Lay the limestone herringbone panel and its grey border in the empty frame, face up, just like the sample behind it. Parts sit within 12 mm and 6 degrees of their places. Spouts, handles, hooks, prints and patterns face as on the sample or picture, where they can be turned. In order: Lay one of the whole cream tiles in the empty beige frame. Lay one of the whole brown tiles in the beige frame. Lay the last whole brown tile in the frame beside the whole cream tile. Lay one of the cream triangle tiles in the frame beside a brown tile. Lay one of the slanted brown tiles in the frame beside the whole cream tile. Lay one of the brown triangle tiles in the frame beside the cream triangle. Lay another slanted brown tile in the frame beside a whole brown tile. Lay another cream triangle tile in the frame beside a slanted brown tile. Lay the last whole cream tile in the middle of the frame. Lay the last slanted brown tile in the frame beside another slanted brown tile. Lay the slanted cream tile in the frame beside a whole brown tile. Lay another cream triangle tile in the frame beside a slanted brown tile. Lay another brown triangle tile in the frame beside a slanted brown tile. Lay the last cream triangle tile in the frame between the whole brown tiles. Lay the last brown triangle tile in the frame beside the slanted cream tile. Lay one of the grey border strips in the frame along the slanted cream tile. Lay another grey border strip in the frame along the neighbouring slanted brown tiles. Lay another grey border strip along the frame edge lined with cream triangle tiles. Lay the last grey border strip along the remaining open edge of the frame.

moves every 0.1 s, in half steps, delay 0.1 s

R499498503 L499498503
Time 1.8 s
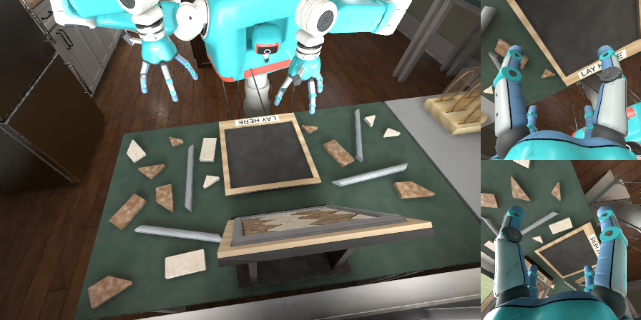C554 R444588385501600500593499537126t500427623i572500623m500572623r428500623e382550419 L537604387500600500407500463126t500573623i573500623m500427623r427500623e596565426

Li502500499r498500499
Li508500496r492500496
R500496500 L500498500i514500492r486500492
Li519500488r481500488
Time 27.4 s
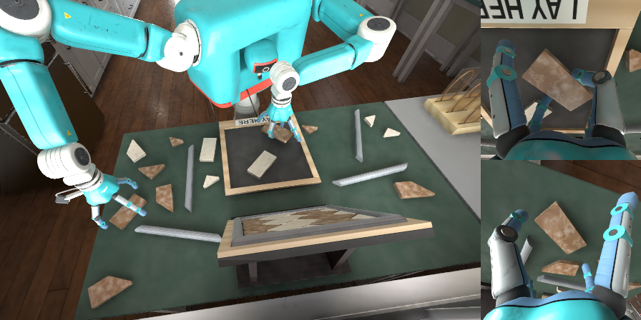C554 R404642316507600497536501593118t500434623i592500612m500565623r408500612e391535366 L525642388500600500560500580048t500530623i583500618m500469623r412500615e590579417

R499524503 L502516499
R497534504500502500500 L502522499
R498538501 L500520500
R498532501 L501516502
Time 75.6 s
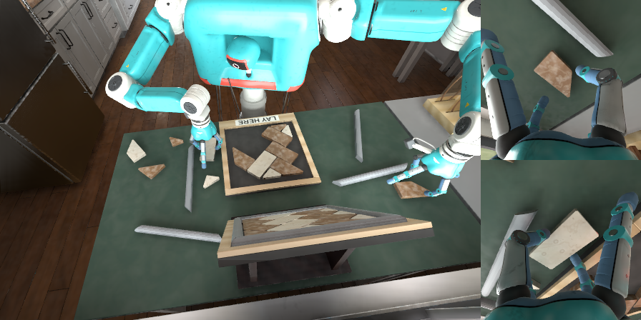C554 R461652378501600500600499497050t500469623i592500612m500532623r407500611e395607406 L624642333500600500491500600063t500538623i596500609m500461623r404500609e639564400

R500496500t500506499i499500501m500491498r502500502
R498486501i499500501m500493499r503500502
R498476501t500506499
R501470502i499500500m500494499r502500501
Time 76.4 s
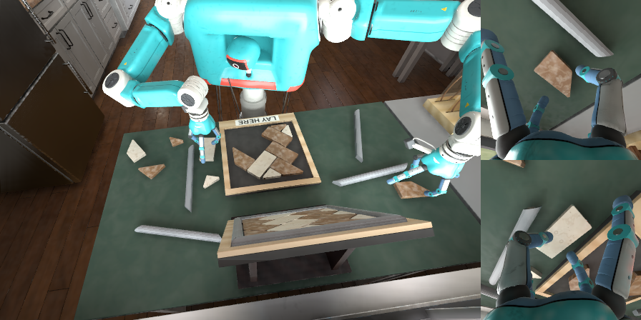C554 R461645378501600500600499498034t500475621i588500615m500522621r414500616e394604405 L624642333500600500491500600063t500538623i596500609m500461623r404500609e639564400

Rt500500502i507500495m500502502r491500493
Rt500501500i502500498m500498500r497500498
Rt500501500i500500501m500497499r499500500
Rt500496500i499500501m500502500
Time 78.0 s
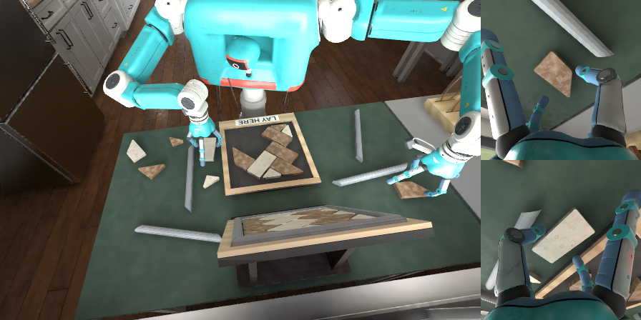C554 R460649378501600500600499499063t500461623i595500610m500538623r405500610e394606406 L624642333500600500491500600063t500538623i596500609m500461623r404500609e639564400

R500516500t500506500i501500499m500494500r499500499
R501506502t500512500m500488500
Rt500512500m500488500
Rt500502499m500497499
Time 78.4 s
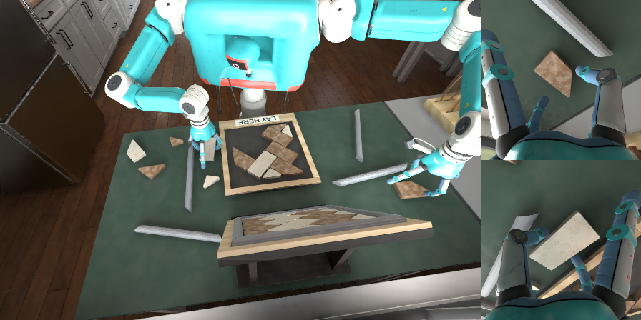C554 R460652378501600500600499499050t500469623i595500610m500532624r406500610e394608407 L624642333500600500491500600063t500538623i596500609m500461623r404500609e639564400

Rt500502498i499500500m500494497r500500499
Rt500504497i496500503m500491496r503500503
Rt500507498i495500504m500489497r505500504
Ri495500504m500491498r505500504
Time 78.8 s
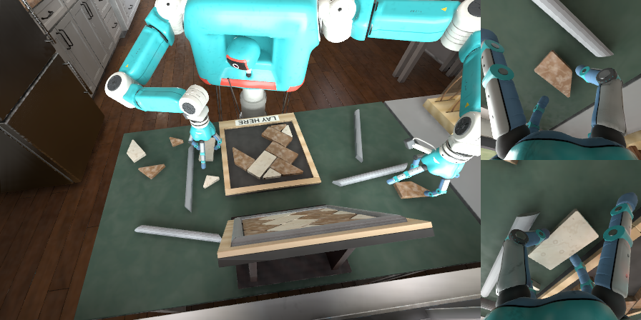C554 R460652378501600500600499498048t500469622i590500614m500530622r408500612e394608407 L624642333500600500491500600063t500538623i596500609m500461623r404500609e639564400

Rr505500504
R501492502i498500501r504500503
R501488502
R501482502
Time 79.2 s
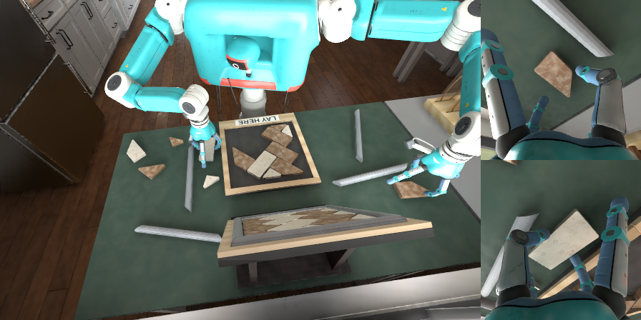C554 R460652378501600500600499499048t500470623i586500617m500531623r413500616e394608407 L624642333500600500491500600063t500538623i596500609m500461623r404500609e639564400

R501478502i497500502r501500501
R500470500i495500503
R500466500
R501468502501498502500
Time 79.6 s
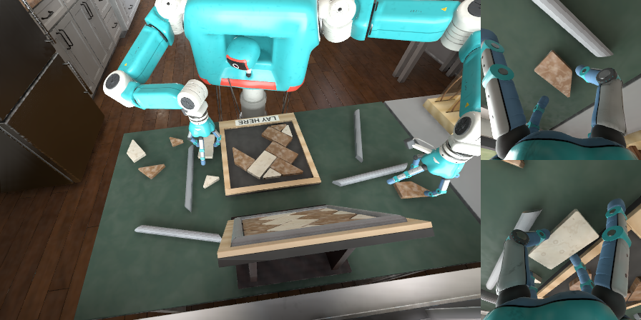C554 R460647378501600500600499498048t500470623i582500619m500531623r415500617e394606406 L624642333500600500491500600063t500538623i596500609m500461623r404500609e639564400

R504472503501494502500
R510476502498486501500
R518482500498476501500
R525490501499462503500e514462475
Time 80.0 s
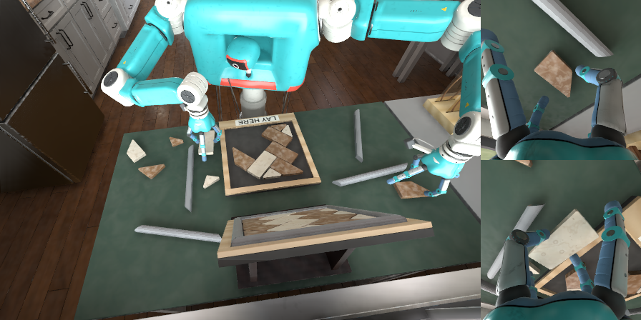C554 R462642378500600499600500506048t500470623i580500620m500531623r415500617e395603404 L624642333500600500491500600063t500538623i596500609m500461623r404500609e639564400

R532492501500450504500e523458470
R538492500498440505500e533472472
R546492501498434505500
R546490501497430506500
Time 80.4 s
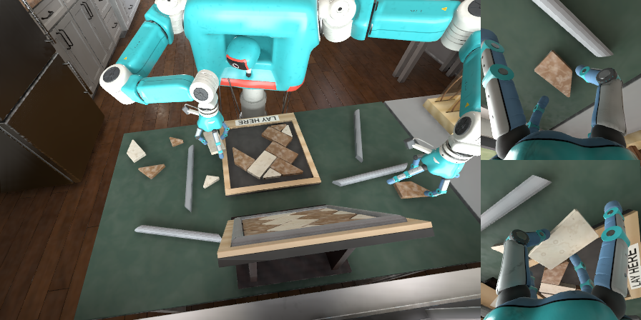C554 R469641378497600498589503545048t500470623i580500620m500531623r415500617e400596398 L624642333500600500491500600063t500538623i596500609m500461623r404500609e639564400

R546490501496428505500
R547490500495428503500
R547492500495428503500
R546494501495428503500
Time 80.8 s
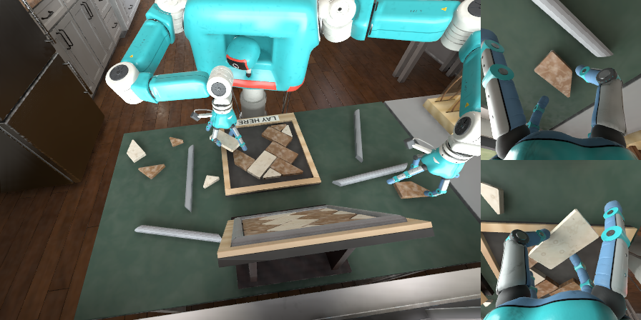C554 R479640378496600492553508584048t500470623i580500620m500531623r415500617e409592393 L624642333500600500491500600063t500538623i596500609m500461623r404500609e639564400

R546496501495426503500
R546500501494426501500
R546502501495428498500
R546502501495428498500
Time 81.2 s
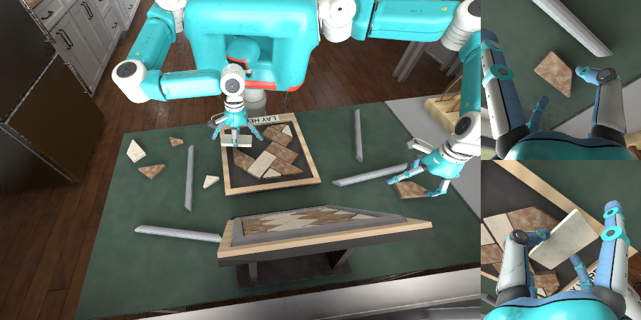C554 R490640377501599487500513599048t500470623i580500620m500531623r415500617e416589390 L624642333500600500491500600063t500538623i596500609m500461623r404500609e639564400

R546502501495428498500
R546504501495428498500
R543502500494432497500
R536500500495440496500
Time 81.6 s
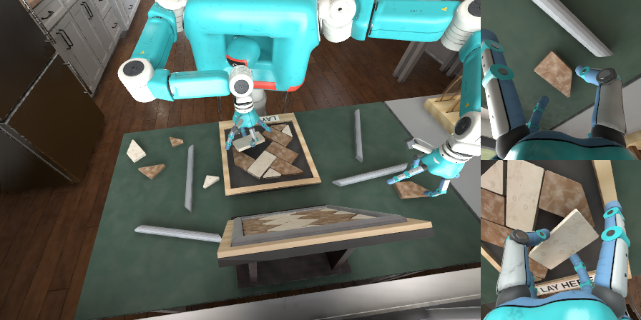C554 R499641377508599486455517588048t500470623i580500620m500531623r415500617e422587388 L624642333500600500491500600063t500538623i596500609m500461623r404500609e639564400

R530500500496448497500
R523498501496462497500
R517496502499474498500
R508496503499486498500
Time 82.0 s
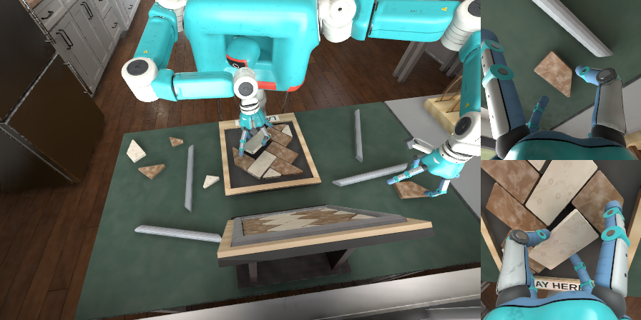C554 R506642377517598487424521562048t500470623i580500620m500531623r415500617e425586388 L624642333500600500491500600063t500538623i596500609m500461623r404500609e639564400

R503496501499494498500
hold
R500496500
hold
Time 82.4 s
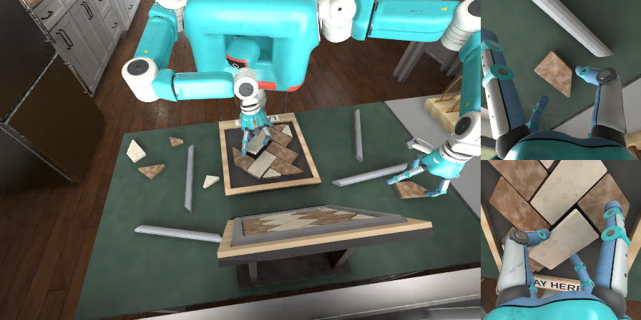C554 R507642377518598488422521558048t500470623i580500620m500531623r415500617e425586388 L624642333500600500491500600063t500538623i596500609m500461623r404500609e639564400

hold
hold
R500500500 L499502498
R500504500 L498508496
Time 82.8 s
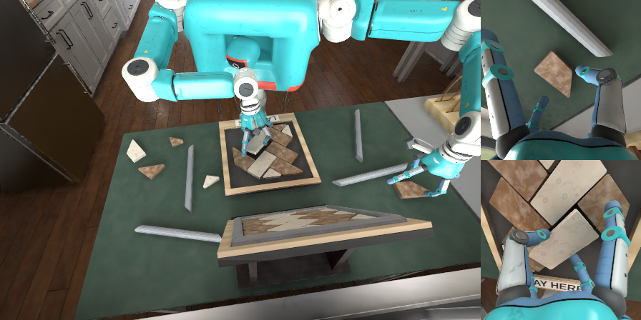C554 R507642377518598488422521558048t500470623i580500620m500531623r415500617e425586388 L624642333500600500491500600063t500538623i596500609m500461623r404500609e639564400

R500506500 L498516496500502500500
R500506500r499500499 L499522498
R499506503t500505499m500492498 L498528501
R499508503 L499528503
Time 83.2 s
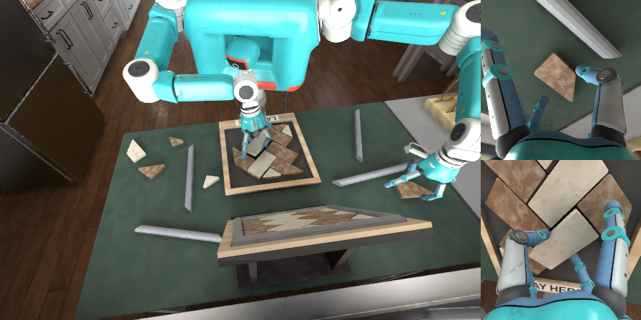C554 R507644377518598488422521558048t500470623i580500620m500531623r415500617e425587388 L624647332500600500492500600063t500538623i596500609m500461623r404500609e638567399

R501510502r501500501 L501522502
R501508502i500500499r503500502 L501516502t500495500m500504500
R500504500500502500500 L501508502t500488500m500512500
R502504499t500504499m500494498r500500499 Lt500488500
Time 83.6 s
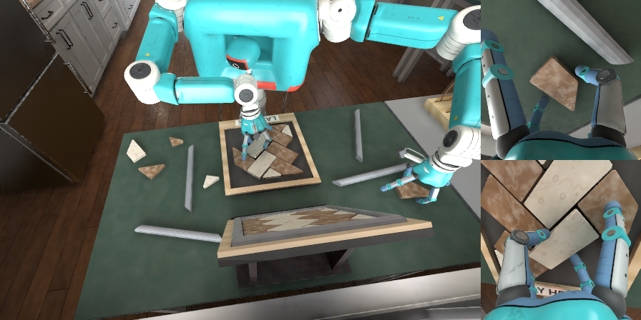C554 R507647377518598488422521559048t500470623i580500620m500531623r416500618e425589388 L624652332500600500492500600060t500536623i596500609m500463623r404500609e638569398

Rt500501500i501500500m500498500r498500499 Lt500494500m500511500
Rt500499500i500500501m500501500 Lt500498499m500502499
Rt500498500m500502500 Lt500494497i499500501m500508497r503500502
Rt500497500m500503500 Lt500492497i496500504m500508497r505500504
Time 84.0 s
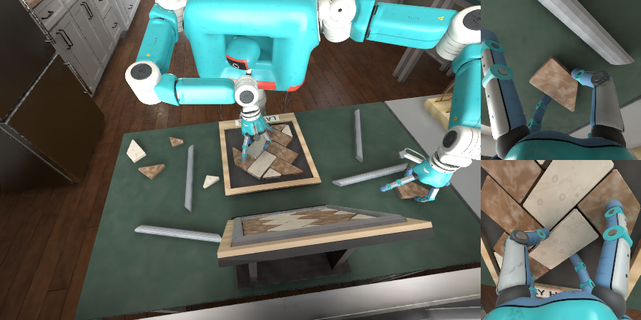C554 R507648377518598488422521559049t500469623i581500619m500531623r414500617e425589388 L624652332500600500492500600049t500530624i596500609m500468624r404500609e638569398

Ri506500496r496500497 Li494500505m500509497r505500504
Ri509500494r493500494 Li494500505r505500504
Ri510500494 Li495500504r505500504
Ri510500493r495500496 Li496500503r505500504
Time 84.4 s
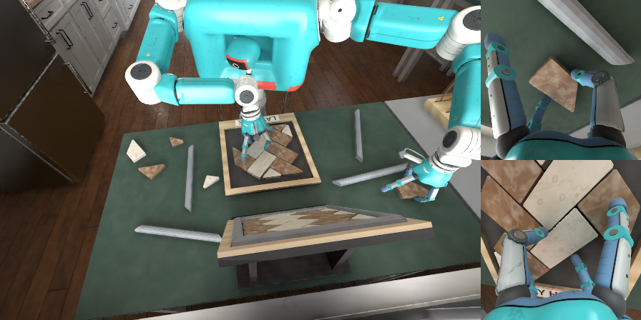C554 R507647377518598488422521559055t500466623i586500616m500534623r412500615e425589388 L624652332500600500492500600048t500529623i591500613m500468623r410500613e638569398

Ri508500494 Lr506500504
Ri504500497
R499492503i503500497 Li499500501r504500503
R498486501i502500498r497500497 L500494500i499500501r504500502
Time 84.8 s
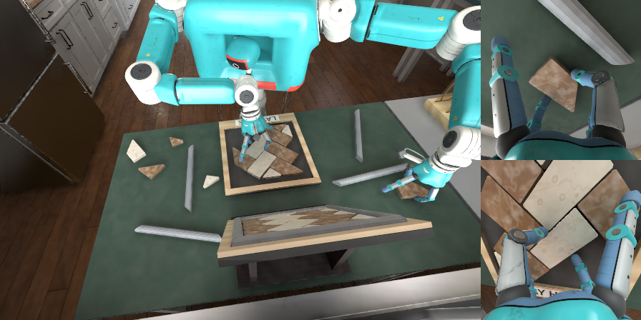C554 R507647377518598488422521559055t500466623i594500611m500534623r410500614e425589388 L624652332500600500492500600048t500529623i587500616m500468623r415500617e638569398

R496482500500498500500i502500498r497500497 L500486500
R489480501501496502500t500496500m500504500 L498476501i499500500r501500500
R470480502501488502500r496500497 L499468503r502500501
R445484503501480502500m500504500 L499464503
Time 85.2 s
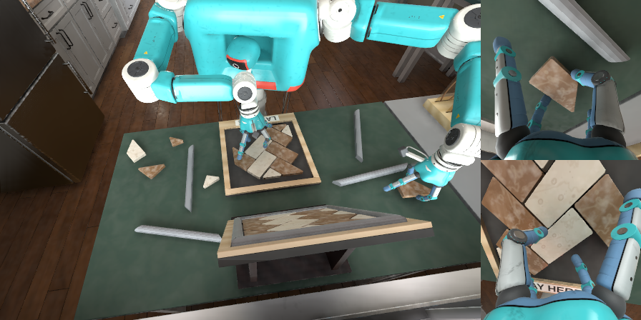C554 R505644377517598489421520557058t500464623i596500609m500535623r410500614e424587388 L624649332500600500492500600048t500529623i586500617m500468623r419500619e638568398

R416484503502472504500r497500497 L496466502
R393484501503462505500r497500497 L493470504500496500500
R377482501504456507500r496500497 L482476509500490500500
R368480501502454508500 L467482515500484500500
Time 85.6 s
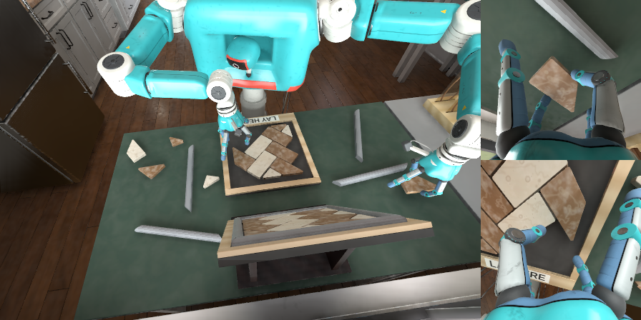C554 R485641377516598494408517536063t500462623i596500609m500538623r407500611e408583391 L623643333500600500489500599048t500529623i582500619m500468623r420500620e638566399

R364480503502452508500 L446486521503472501500
R362484504502450508500 L427490529503460501500
R364490503502450508500 L407490537503452501500
R364496503501450506500 L391488543504444503500
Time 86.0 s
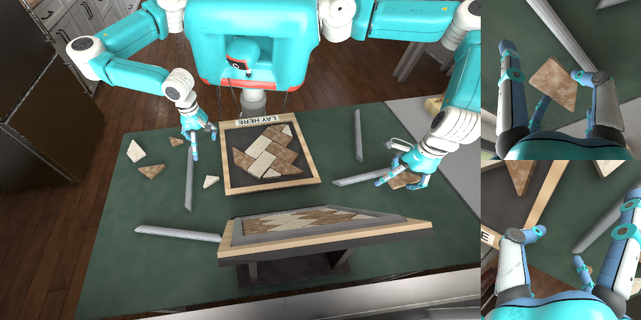C554 R459638376512599499401512506063t500462623i596500609m500538623r404500609e385577403 L612641337500600501471499596048t500529623i582500619m500468623r420500620e638564400

R363502501499450507500 L383484545505438504500
R363506501497450508500 L378482547505436504500e483506471
R364512503497452508500 L376484548505434504500e476508463
R364514503497452508500 L376486548505434504500e471512457
